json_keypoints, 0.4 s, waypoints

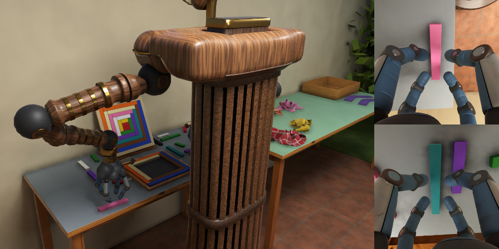R 433 -353 863, 1 0 -100, 64 -77 1, 48, tips 0 -34 179, 33 1 179, 0 34 179, -34 1 178. L 274 353 863, 0 0 -100, -78 -63 0, 47, tips 0 34 179, 34 0 179, 0 -33 179, -34 0 179. Base. Camera -905 949 1715, 70 -62 -36, -66 -75 1
{"right": {"points": [432.0, -352.4, 983.5, 411.7, -326.5, 863.2, 454.9, -378.7, 863.7], "thumb": [0.0, -33.9, 178.9], "index": [33.4, 0.5, 178.5], "middle": [0.3, 33.5, 178.7], "ring": [-33.8, 0.6, 178.4]}, "left": {"points": [274.0, 353.5, 982.9, 247.9, 332.0, 862.9, 300.3, 374.5, 862.9], "thumb": [0.0, 33.8, 178.9], "index": [34.0, 0.4, 179.1], "middle": [0.2, -33.3, 178.7], "ring": [-33.7, 0.1, 178.7]}, "base": [0.0, 0.0, 0.000]}

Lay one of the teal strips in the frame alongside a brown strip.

{"right": {"points": [428.2, -371.7, 982.4, 406.5, -345.7, 862.4, 449.8, -398.0, 862.5], "thumb": [0.0, -33.3, 178.2], "index": [32.6, 0.6, 178.4], "middle": [0.3, 33.6, 178.7], "ring": [-33.9, 0.5, 178.4]}, "left": {"points": [274.1, 353.5, 982.8, 248.0, 331.9, 862.8, 300.4, 374.4, 862.8], "index": [34.2, 0.5, 179.1], "middle": [0.2, -32.8, 178.8], "ring": [-33.9, -0.2, 178.7]}}
